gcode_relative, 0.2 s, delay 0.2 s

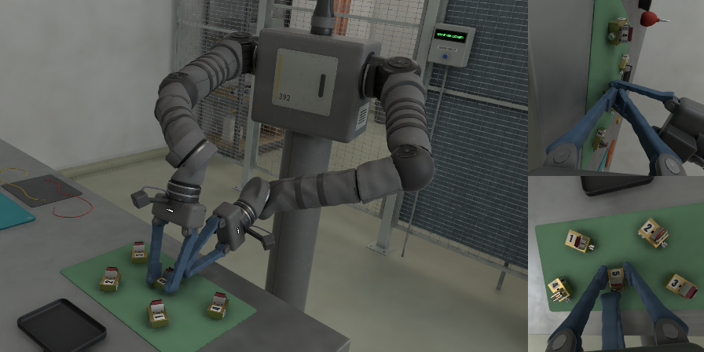R 727 11 871, 31 0 -95, -15 -99 -5, 29. L 687 32 885, 93 -15 -33, 32 -5 94, 0. Camera 1388 500 1418, -85 -39 -36, -45 89 11

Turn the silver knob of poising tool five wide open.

T1 G91 G1 X0.8 Y0.0 Z1.3 A0.0 B0.0 C0.0 S47.8
T2 G91 G1 X-11.3 Y1.9 Z19.0
